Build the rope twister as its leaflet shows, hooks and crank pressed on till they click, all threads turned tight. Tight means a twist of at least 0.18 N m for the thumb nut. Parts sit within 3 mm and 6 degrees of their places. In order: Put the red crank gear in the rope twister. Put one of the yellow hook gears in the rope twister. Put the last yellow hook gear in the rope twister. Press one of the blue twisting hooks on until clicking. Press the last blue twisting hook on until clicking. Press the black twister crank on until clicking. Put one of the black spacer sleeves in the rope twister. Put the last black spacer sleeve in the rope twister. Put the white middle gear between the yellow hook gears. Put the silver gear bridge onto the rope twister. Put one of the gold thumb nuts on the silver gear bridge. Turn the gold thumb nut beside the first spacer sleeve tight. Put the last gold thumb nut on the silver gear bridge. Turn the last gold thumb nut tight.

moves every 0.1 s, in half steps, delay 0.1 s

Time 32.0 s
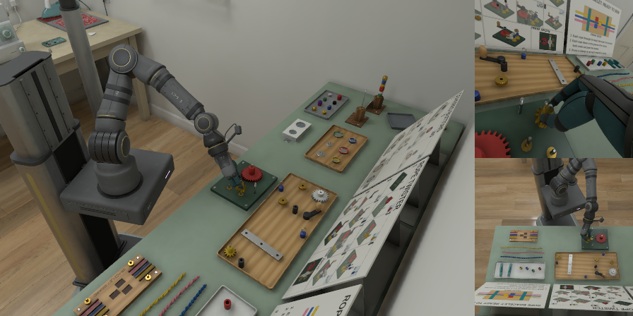C540 R505689443543590504509500400005t513526604i514549606m505537553e418614502

R500514498
R500514498
R500514498
R500514498
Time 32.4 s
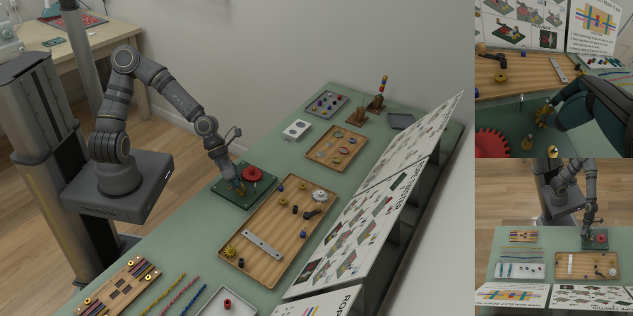C540 R505692443543590504509500400005t513526604i514549606m505537553e419615502

R500514500
R500514498
R500514498
R500510498
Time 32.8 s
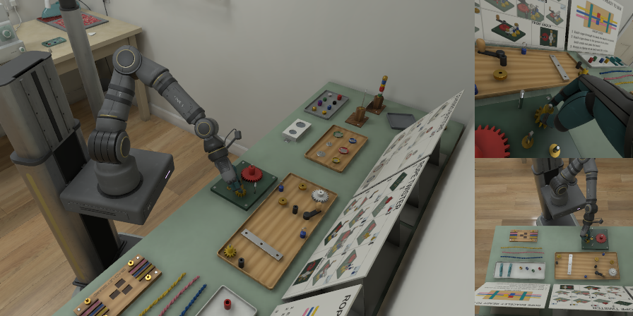C540 R505694443543590504509500400005t513526604i514549606m505537553e420616502

hold
hold
Rt501509498i501491497
Rt500503499i500496499
Rt500499500i500501500
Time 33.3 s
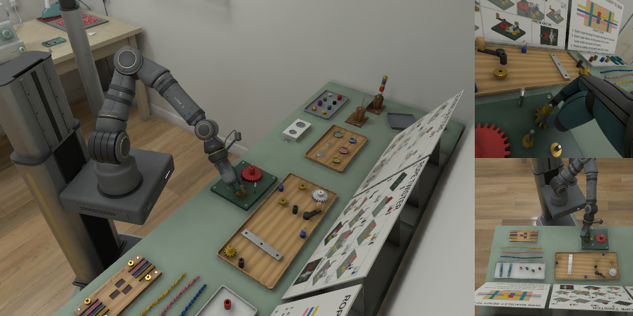C540 R505695443543590504509500400005t514526604i514549606m505537553e421616502

Rt500499500
Rt500499500i500502500
Rt500498500i500502500
Rt500495500i500506500m500500501
Ri499506500m500499504
Rt499498500
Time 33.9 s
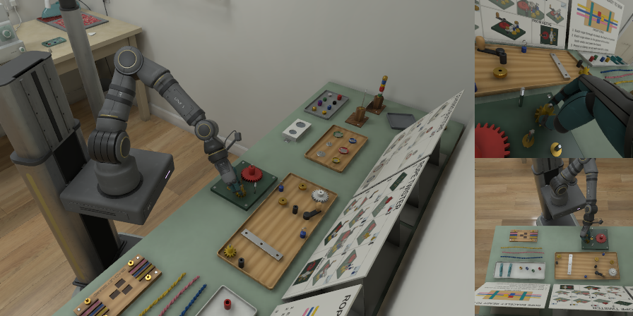C540 R505695443543590504509500400011t514522604i514553606m505537553e421616502

Rt499501500i499502499m500500505
R499498498m500500503
R491486496500502500500t500501500
R480472489500504502500m500500502
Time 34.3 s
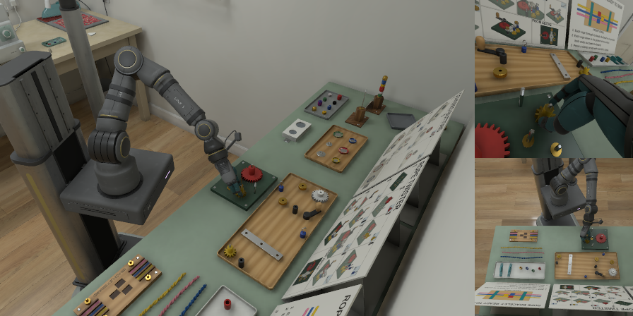C540 R505695443543590504509500400014t513521605i513558605m505537558e421616502

R469460466500508502500
R462456435500512502500t500499500i500501500m500500502
R462460402500518502500m500500502
R462466379500522502500m500500502
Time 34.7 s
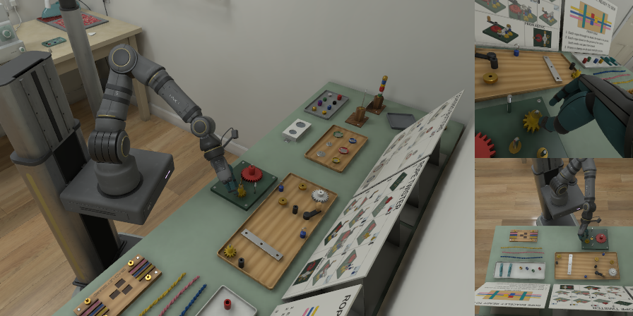C540 R501690439542591503506500400014t513521604i513558605m505536560e418614501

R465472366499524504500m500500502
R468478360501522504500e549474436
R473486359501522504500e554476429
R477494360500522502500e560482424
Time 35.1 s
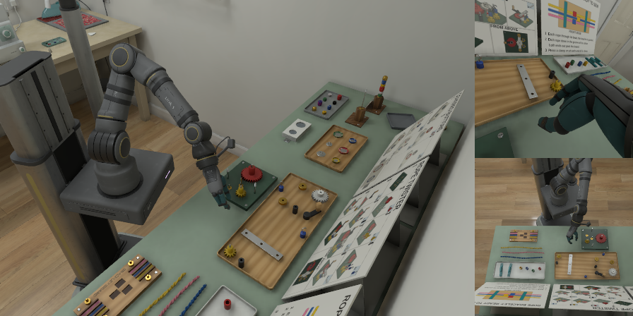C540 R495685419541591498493500400015t513520604i513559605m505536562e423610494

R482502372500522502500e562494431
R490510390500520502500
R499520419500516502500
R505528448
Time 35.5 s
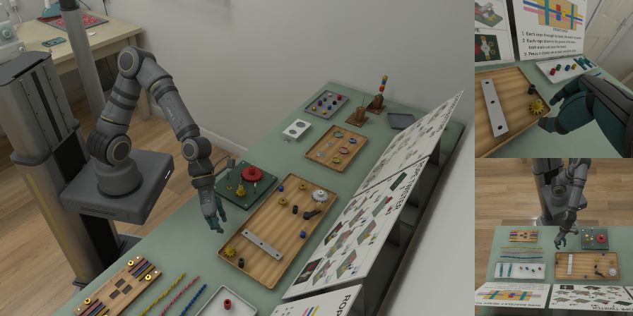C540 R492685398539592493482501402015t513520604i513559605m505536562e432608482

R507524471500506500500
hold
hold
hold
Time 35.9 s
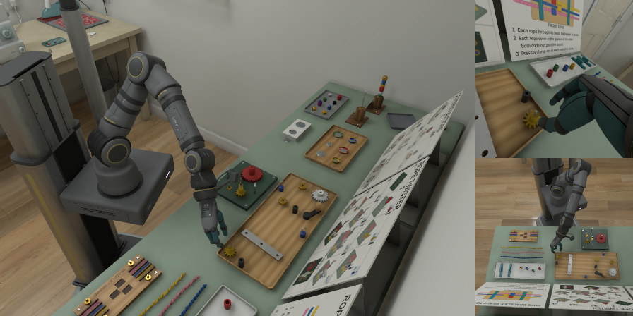C540 R492689391538592492477501403015t513520604i513559605m505536562e439610478

hold
R504510499
R511522498
R517536498
R519542497
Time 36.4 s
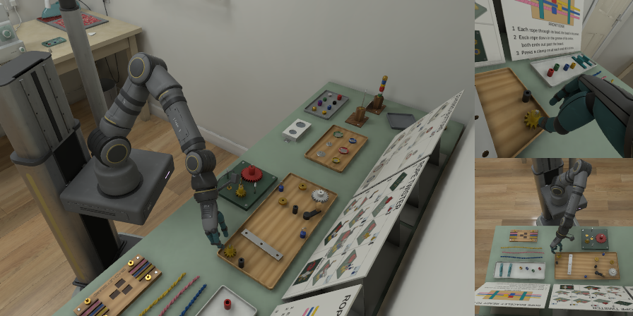C540 R493690391538592492477501403015t513520604i513559605m505536562e440610478

R517540496
R514532495
hold
hold
